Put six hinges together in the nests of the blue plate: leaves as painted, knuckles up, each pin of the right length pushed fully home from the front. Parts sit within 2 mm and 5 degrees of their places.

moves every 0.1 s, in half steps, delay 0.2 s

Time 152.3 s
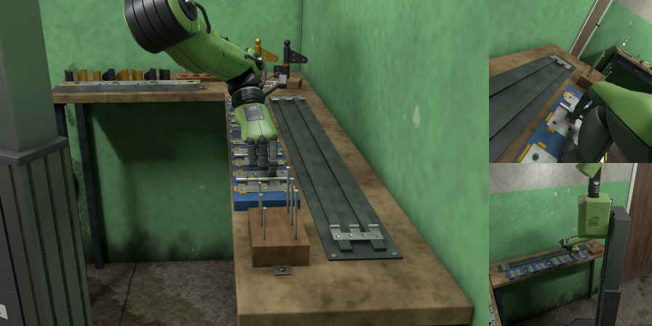C522 R507596477511599492514490401020t516523607i517571608m506544567r490541560e464520450

R500488500499500497500
R500482500500500496500r500500502
R510476503501498494500t499493500i499508499m500500501
R527474509505494491500
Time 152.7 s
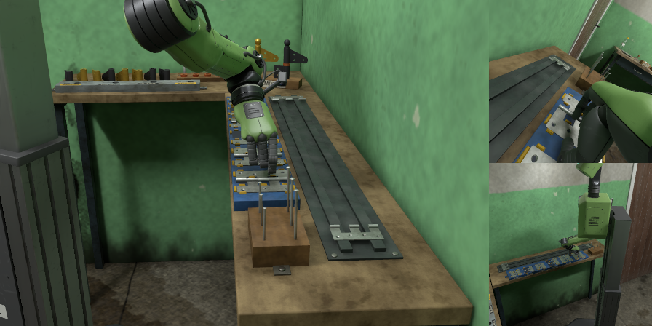C522 R507594477513599492514490401020t517523607i517570608m506544573r490540565e465519449

R553478519506488489500i499506500
R585486531507480490500
R603486540507476490500
R607482542507476490500
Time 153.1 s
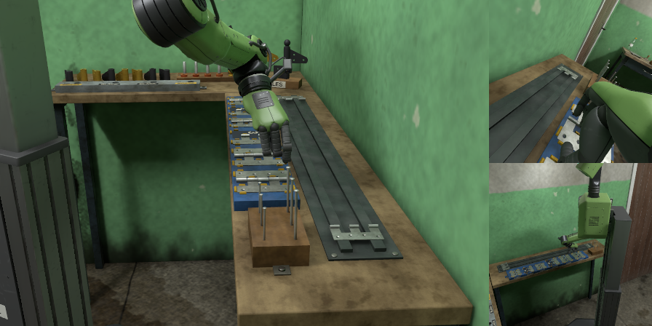C522 R519589482520598498522493403030t516516607i516578608m506544574r490541566e471516448

R602480542507480490500
R592482539507484490500
R576484531506486492500
R557486521504490493500
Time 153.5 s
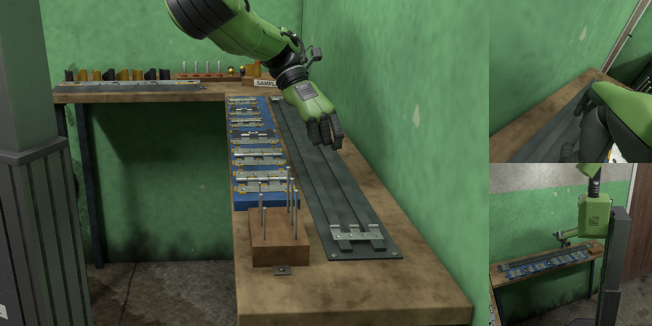C522 R542586491527596506536496407030t516516607i516578608m506544574r490541566e482514454

R536488512502494496500
R515494506501496498500
hold
hold
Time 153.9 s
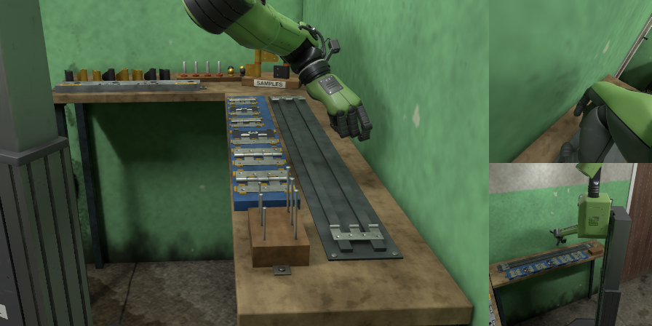C522 R550584495529595510542496409030t516516607i516578608m506544574r490541566e485513457

hold
B500500496
B499500485
B497500469
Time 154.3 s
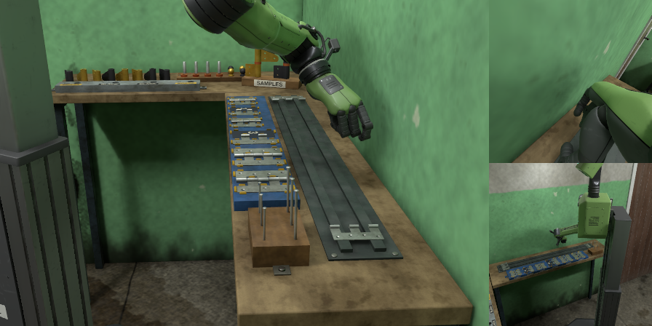C522 R550584494529595510541496409030t516516607i516578608m506544574r490541566e485513456

R497500496 B496500453
R498500495 B496500441
B495500434
R500500500 B494500432
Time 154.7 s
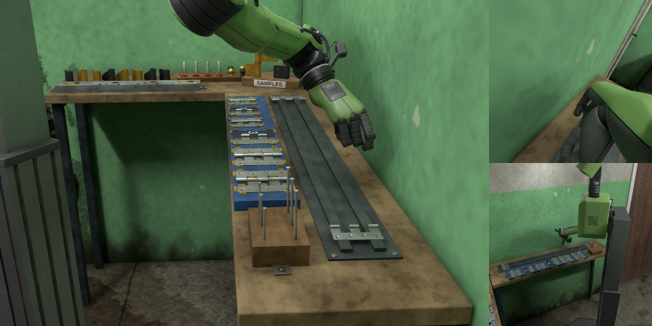C522 R548584472530595506529496404030t516516607i516578608m506544574r490541566e479513444

B495500433
B496500439
B496500449
B497500462
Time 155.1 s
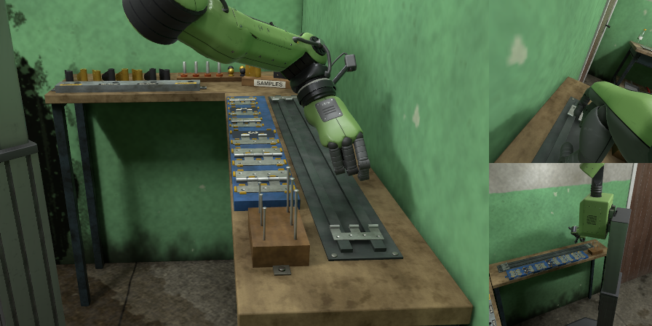C522 R540584440531595500510496401030t516516607i516578608m506544574r490541566e466513426

B498500478
R501498503
R502498505
hold
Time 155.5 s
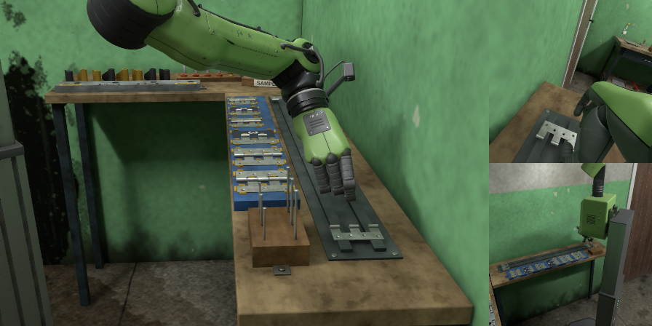C522 R535584428531595497502497400030t516516607i516578608m506544574r490541566e460513420

hold
hold
hold
R505508496
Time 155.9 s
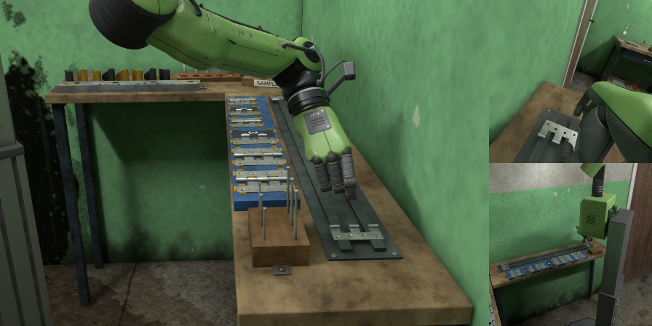C522 R535584429531595497502497400030t516516607i516578608m506544574r490541566e460513420

R509518491502500501500
R511528488
R515534485504498502500
R515538485504498502500
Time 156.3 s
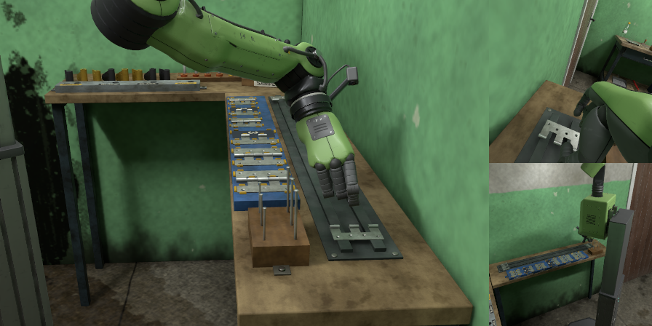C522 R537587427530595498502498400030t516516607i516578608m506544574r490541566e461514422

R510538485503500504500
R507530490502500505500
R505524496501500507500
R500520500501500507500
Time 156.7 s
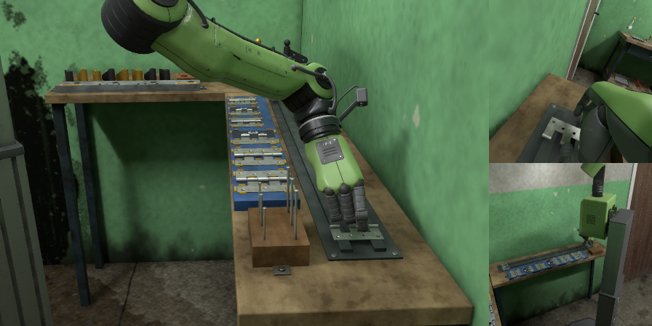C522 R539595424527596501503500400030t516516607i516578608m506544574r490541566e463516426

R497516501499500506500
R498512499500500504500
R500508500500500504500
hold
